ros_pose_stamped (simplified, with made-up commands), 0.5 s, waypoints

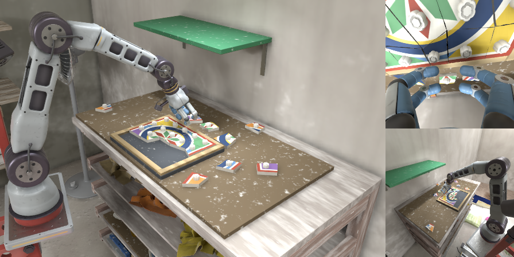R 910 54 78, 43 5 -90, -11 99 0, 35, tips 18 -25 131, 18 25 130, -18 25 131, -18 -25 131. Base. Camera 404 -1126 712, 36 81 -47, 91 -41 0
pose: {position: {x: 0.9097, y: 0.0542, z: 0.0776}, orientation: {x: -0.056, y: 0.974, z: 0.013, w: 0.219}}
gripper: {position: 0.0347}
thumb: {thumb_x: 0.0184, thumb_y: -0.0255, thumb_z: 0.1307}
index: {index_x: 0.0184, index_y: 0.0252, index_z: 0.1302}
middle: {middle_x: -0.0184, middle_y: 0.0248, middle_z: 0.1306}
ring: {ring_x: -0.0184, ring_y: -0.0247, ring_z: 0.1306}
base: {forward: 0.0000, left: 0.0000, turn_left: 0.000}

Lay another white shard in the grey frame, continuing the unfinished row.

pose: {position: {x: 1.0232, y: 0.0500, z: 0.0588}, orientation: {x: 0.078, y: 0.979, z: -0.018, w: 0.186}}
thumb: {thumb_x: 0.0184, thumb_y: -0.0258, thumb_z: 0.1309}
index: {index_x: 0.0184, index_y: 0.0252, index_z: 0.1301}
middle: {middle_x: -0.0184, middle_y: 0.0245, middle_z: 0.1306}
ring: {ring_x: -0.0184, ring_y: -0.0244, ring_z: 0.1306}
base: {forward: 0.0002, left: 0.0001, turn_left: 0.000}
